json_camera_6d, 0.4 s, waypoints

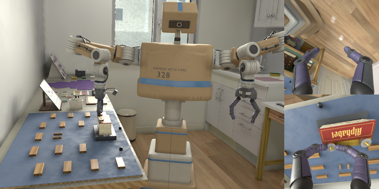R -215 108 1380, -4 97 23, 2 23 -97, 19, tips 0 -18 129, 0 17 130. L 462 109 1237, -3 97 22, 80 16 -58, 68, tips 0 43 146, 0 -42 147. Base. Camera 518, 3 -97 -22
{"right": {"position": [-0.215, 0.108, 1.380], "rotation": [0.999, 0.032, 0.032, 0.024, 0.227, -0.974], "gripper": 0.019, "thumb": [0.000, -0.018, 0.129], "index": [0.000, 0.017, 0.130]}, "left": {"position": [0.462, 0.109, 1.237], "rotation": [0.600, -0.157, 0.785, 0.800, 0.159, -0.579], "gripper": 0.068, "thumb": [0.000, 0.043, 0.146], "index": [0.000, -0.042, 0.147]}, "base": [0.000, 0.000, 0.000]}

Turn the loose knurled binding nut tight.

{"right": {"position": [-0.215, 0.109, 1.381], "rotation": [0.999, 0.040, -0.010, -0.019, 0.227, -0.974], "gripper": 0.021, "thumb": [0.000, -0.020, 0.129], "index": [0.000, 0.019, 0.131]}, "left": {"position": [0.462, 0.109, 1.237], "rotation": [0.600, -0.156, 0.785, 0.800, 0.160, -0.579], "gripper": 0.068, "thumb": [0.000, 0.042, 0.146], "index": [0.000, -0.043, 0.147]}, "base": [0.000, 0.000, 0.000]}
